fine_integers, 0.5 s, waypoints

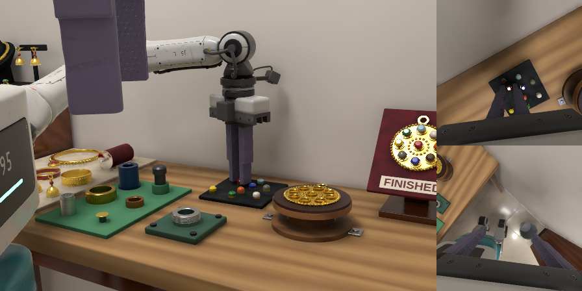R 309 -208 303, 0 0 -100, 0 -100 0, 128. L 441 440 26, 0 0 -100, 61 -80 0, 20. Base. Camera 357 -511 331, 4 97 -24, 100 -5 -3
30926,-20755,30268,-31406,8,-7,12800,44100,44001,2620,-29737,-10018,-51,2000,0,0,0

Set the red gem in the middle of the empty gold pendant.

30932,-20782,30253,-31407,8,-8,12800,44098,44002,2620,-29751,-10017,-73,0,-7,-8,-3
